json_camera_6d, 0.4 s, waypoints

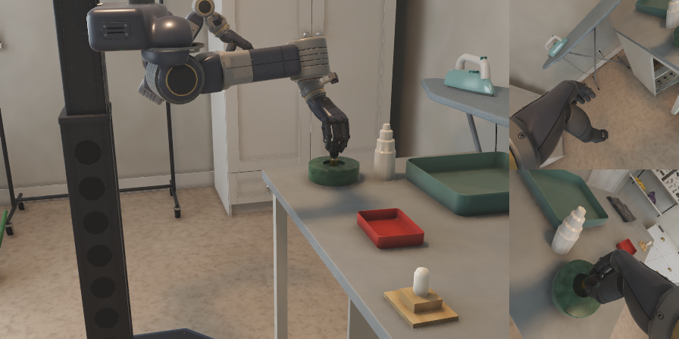R 216 -62 1540, 2 95 30, 63 22 -74, 20, tips 15 31 124, 21 66 126, 4 66 125, -12 61 122, -28 62 109. L -44 -323 1857, 2 95 31, -98 8 -20, 73, tips 15 -3 124, 21 -91 125, 4 -91 125, -12 -92 122, -28 -93 108. Base. Camera 1312, -2 -95 -31
{"right": {"position": [0.216, -0.062, 1.540], "rotation": [0.773, -0.210, 0.598, 0.634, 0.220, -0.741], "gripper": 0.020, "thumb": [0.015, 0.031, 0.124], "index": [0.021, 0.066, 0.126], "middle": [0.004, 0.066, 0.125], "ring": [-0.012, 0.061, 0.122], "little": [-0.028, 0.062, 0.109]}, "left": {"position": [-0.044, -0.323, 1.857], "rotation": [0.214, 0.294, -0.931, -0.977, 0.082, -0.199], "gripper": 0.073, "thumb": [0.015, -0.003, 0.124], "index": [0.021, -0.091, 0.125], "middle": [0.004, -0.091, 0.125], "ring": [-0.012, -0.092, 0.122], "little": [-0.028, -0.093, 0.108]}, "base": [0.000, 0.000, 0.000]}

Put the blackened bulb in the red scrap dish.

{"right": {"position": [0.214, -0.062, 1.539], "rotation": [0.016, -0.303, 0.953, 1.000, -0.011, -0.021], "gripper": 0.003, "thumb": [0.017, 0.044, 0.120], "index": [0.020, 0.056, 0.123], "middle": [0.004, 0.061, 0.123], "ring": [-0.012, 0.060, 0.122], "little": [-0.027, 0.062, 0.109]}, "left": {"position": [-0.044, -0.323, 1.857], "rotation": [0.214, 0.296, -0.931, -0.977, 0.083, -0.198], "gripper": 0.074, "thumb": [0.015, -0.003, 0.124], "index": [0.021, -0.092, 0.125], "middle": [0.004, -0.091, 0.125], "ring": [-0.012, -0.092, 0.122], "little": [-0.028, -0.094, 0.107]}, "base": [0.000, 0.000, 0.000]}
